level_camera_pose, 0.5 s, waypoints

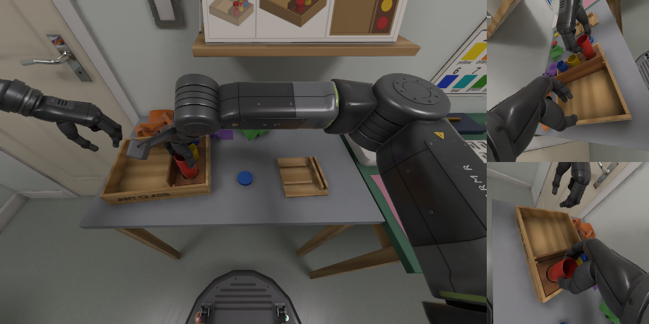R -156 347 282, 1 100 0, -76 0 65, 36, tips 15 19 124, 24 70 125, 7 71 125, -10 43 56, -22 42 51. L -372 328 316, 0 100 0, -91 0 -42, 35, tips 15 -22 124, 24 -71 125, 6 -72 125, -10 -40 66, -22 -39 59. Base. Head 0 42. Camera 469, 0 79 62, 100 0 0
R461587320501600500424500565036t500500500i500500500m500500500r500500500l500500500 L407582329500600500409500458035t500500500i500500500m500500500r500500500l500500500 B500500500 E500500

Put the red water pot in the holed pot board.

R461590320501600500424500565021t501515497i499493499m500493498 Lt500501500
